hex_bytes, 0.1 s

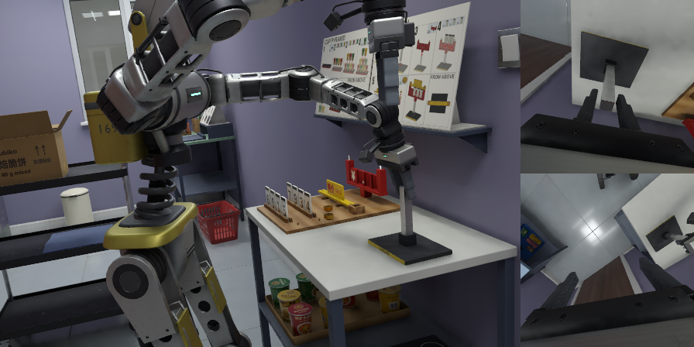R 210 58 805, 0 100 0, 16 0 99, 110. L 323 316 1116, 25 97 7, -29 0 96, 34. Base. Camera 465, -2 20 98, 99 11 0

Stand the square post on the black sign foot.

80080080080080080000080080080080080080094A800800800
